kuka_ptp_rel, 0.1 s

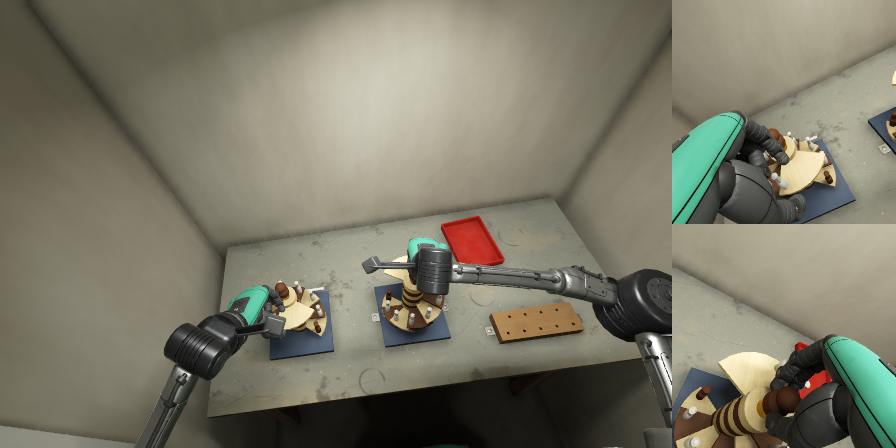R joints 99 21 -78 101 57 -103 87, 508 -1 1075, 0 0 -100, 97 -25 0, 19, tips 14 29 124, 24 63 126, 6 63 125, -10 43 56, -22 42 51. L joints 121 92 -88 126 94 -74 41, 422 291 1136, 0 -26 -97, -100 0 0, 20, tips 15 -22 124, 15 -71 125, 6 -43 74, -10 -41 66, -21 -39 59. Torso joints 260. Base. Camera 158 139 1741, 62 2 -79, -11 -99 -12

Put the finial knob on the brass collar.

R: PTP_REL {A1 0.32, A2 1.37, A3 -0.31, A4 0.97, A5 0.70, A6 2.59, A7 -3.05}
R: GRIP(19.5)
R: SET_thumb({thumb_x -0.5, thumb_y -3.8, thumb_z 0.5})
R: SET_index({index_x 0.5, index_y 2.6, index_z 0.5})
R: SET_middle({middle_x 0.0, middle_y 2.1, middle_z 0.6})
L: GRIP(19.7)
